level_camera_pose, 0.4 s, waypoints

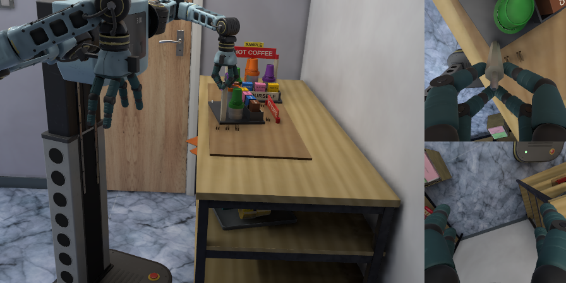R -187 311 884, 0 100 0, 35 0 94, 112, tips 19 -66 131, 19 66 131, -19 66 131, -19 -66 131. L 70 446 1641, 0 100 0, 92 0 -39, 16, tips 19 15 130, 19 -17 130, -19 -5 131, -19 4 131. Base. Camera 619, 2 39 92, 100 -6 0
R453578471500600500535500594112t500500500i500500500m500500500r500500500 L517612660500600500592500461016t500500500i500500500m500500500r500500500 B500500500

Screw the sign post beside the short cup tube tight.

L516611661500600500579500439001t500479490i500533481m500532477r500469477
